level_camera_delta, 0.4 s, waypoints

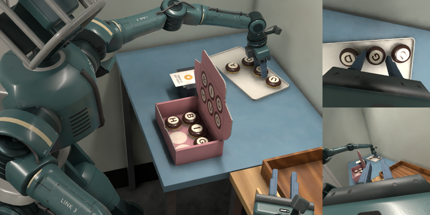R 248 752 658, 22 0 98, 98 -1 -22, 28. L 357 1027 1429, 22 97 6, 22 1 -98, 56. Base. Camera 1877, -1 65 76, 100 1 0

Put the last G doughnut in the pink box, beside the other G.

R500500500 L501509500500499501499 B500500500
